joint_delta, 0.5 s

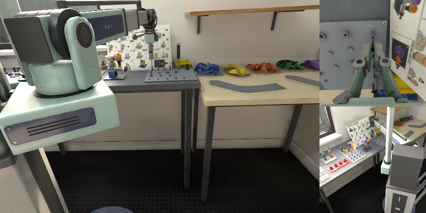R joints -47 93 124 124 0 -93 76, 534 516 943, 0 0 -100, 48 88 0, 5. Torso joints 642. Base. Camera 68 -543 1161, 39 81 -44, 89 -45 -5

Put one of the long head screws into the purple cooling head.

R451550483483500449549495
